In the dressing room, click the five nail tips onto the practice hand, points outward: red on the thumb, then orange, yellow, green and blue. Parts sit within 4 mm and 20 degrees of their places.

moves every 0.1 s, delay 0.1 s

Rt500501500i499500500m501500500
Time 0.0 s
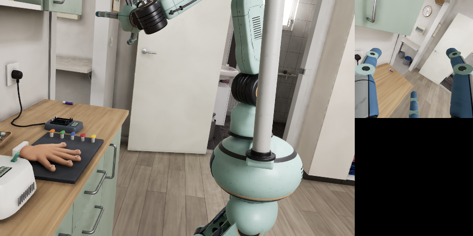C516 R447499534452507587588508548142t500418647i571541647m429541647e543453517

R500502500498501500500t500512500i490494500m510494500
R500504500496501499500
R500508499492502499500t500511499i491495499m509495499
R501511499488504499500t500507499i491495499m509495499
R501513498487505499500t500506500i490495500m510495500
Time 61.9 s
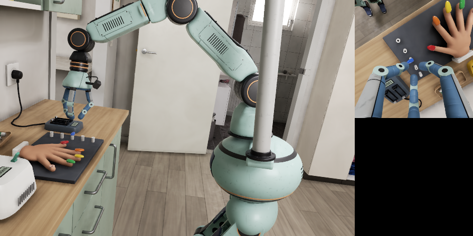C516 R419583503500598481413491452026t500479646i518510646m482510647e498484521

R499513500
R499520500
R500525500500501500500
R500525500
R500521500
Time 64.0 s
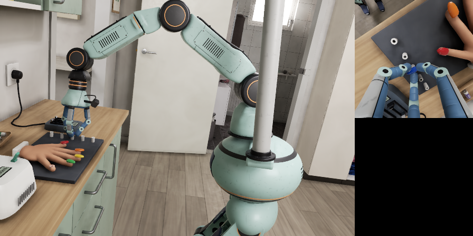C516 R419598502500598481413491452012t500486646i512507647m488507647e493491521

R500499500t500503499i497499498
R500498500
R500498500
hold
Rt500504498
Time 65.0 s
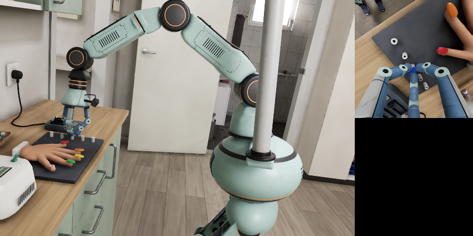C516 R419597502500598481412491453011t500486646i512507646m488507647e493490521

R501489499500520501500t500505498
R502489494500528501500
R502490486500533501500m506494496
R503491475499534501500i495497498
R505493464499535502500
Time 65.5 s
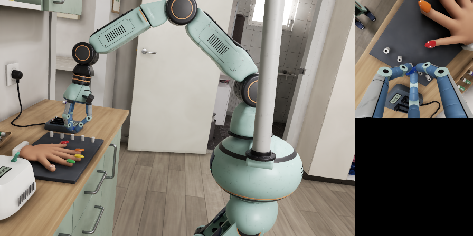C516 R420592500491598483401490490011t500486646i512507645m488507647e498484519

R506496457499536502500
R505497455499535502500
R505499456499535501500
R506500456499535501500
R506501455499536501500
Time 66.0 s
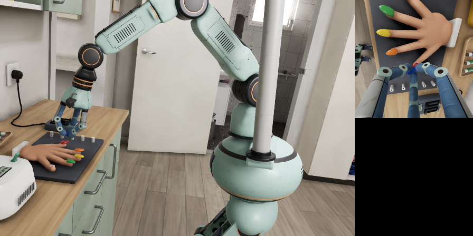C516 R423590478480598492416487552011t500486646i511506646m488506646e503479507

R505501456499535502500
R505502455499536502500
R505504456499536502500
R504504460499535501500
R503504466499535501500
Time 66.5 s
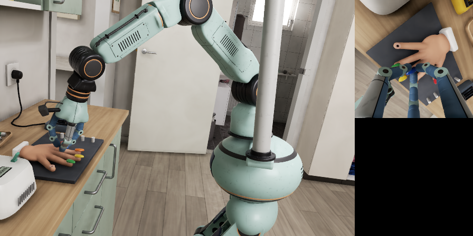C516 R427591455476597506466486593011t500486646i511506646m488506646e504485491

R502503477499530502500
R502502485499523502500
R501501493499513501500
hold
hold
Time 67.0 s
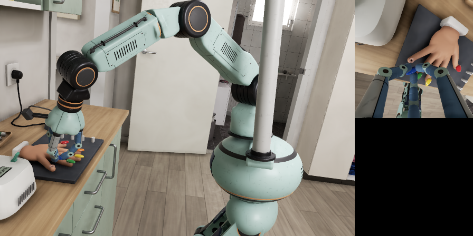C516 R429592443479597516513487598011t500486646i511506646m488506646e503493481

R500500500t500506497i496498498m506494496
hold
hold
hold
R497502499501501500500t500507497i495497497m507493495
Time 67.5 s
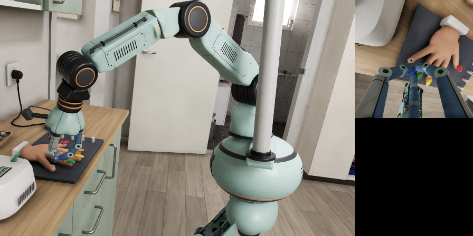C516 R429592443479597515513487598011t500486646i511506646m488506646e503493481

R493504498501502500500m507492495
R492507497500503500500
R494508497500502500500
R496507499
R498506500
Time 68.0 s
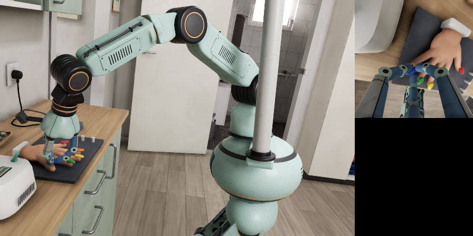C516 R426595442480597517516486598011t500486646i511506645m488506646e501498480

R500504500
R500503499
R500503500
R500503500
hold
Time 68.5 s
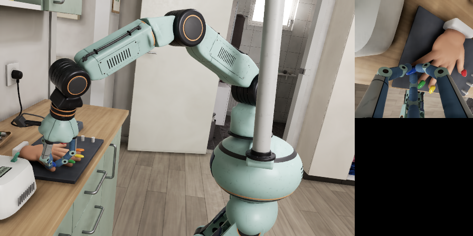C516 R425597442480596517516486598011t500486646i511506645m488506646e500499479

hold
R500502500t500509496i493496497m510492494
R500503500t500515492i486492492m517488489
R500504500t499518490i482489489m521485485
R500505500
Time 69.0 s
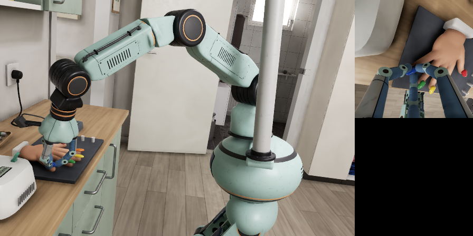C516 R425597442480596517516486598010t500487646i511506645m489506646e500499479

R500505500
R501505500
R501506499
hold
hold
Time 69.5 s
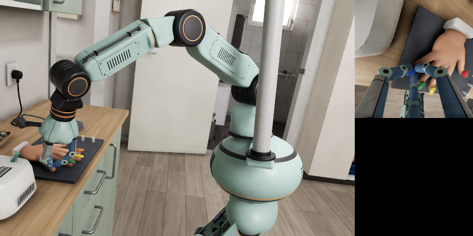C516 R425598442479596517516486598009t500488645i510506645m489506646e500500479

R501506499
R501507499i483490489m519483485
hold
R501507499
R501506499
R501506499
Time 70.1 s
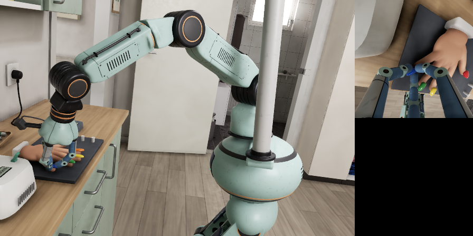C516 R425599442479596517516486598009t500488645i510506645m489507646e500500479

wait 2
R501504499
R501502499
R501501499
R501501499t499513493i487493493m516488489
Rt500504498i496498498m505495497
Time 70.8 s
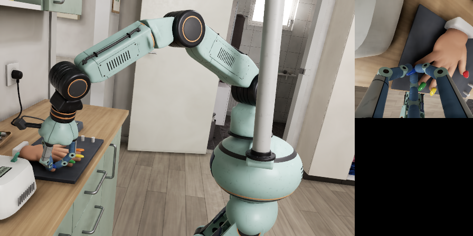C516 R425599442479596517516486598009t500487645i511506645m489507646e500500479

R501501499t500499500i501500500m499500500
Rt500497500i503501500m497501500
Rt500495500i504502500m496502500
hold
Rt500498500
Ri502501500
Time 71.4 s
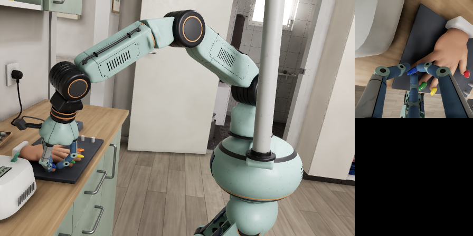C516 R426599442480596517516486598019t500482646i514508645m485509646e500500479

R500499500
R500495500499499498500
R500490500498498497500t500503501i500500502m504498500
R499487501495495494500
R499487501495490492500t500503501i498499501m504497500
R499492501499473492500t500505500i496498500m504497500
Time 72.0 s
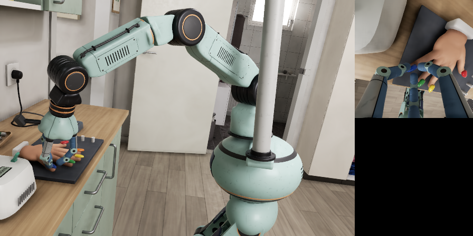C516 R426595442484598513512489599017t500484646i515509646m487508647e500499481

R499498500504455493500t500505500i496498500m504497500
R500500500506447494500t500505500i496498500m504498500
R500500500505448495500t500505500i496498500m505498500
R500500500500464494500t500505500i496497500m505498500
R499502501495482492500t500505500i496497500m505497500
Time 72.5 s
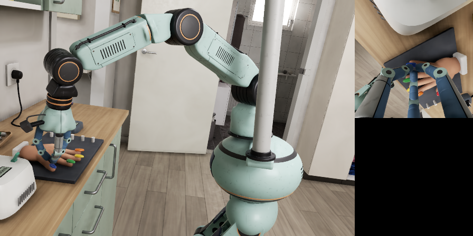C516 R426593442489599509439486578005t500491647i511506647m492505647e499499482

R499504501494491492500i496497500
R499506501495495493500i495497500
R500508500497498496500t500505497i495497497m506495496
R500508500t500506497i494497497m507495496
R500508500
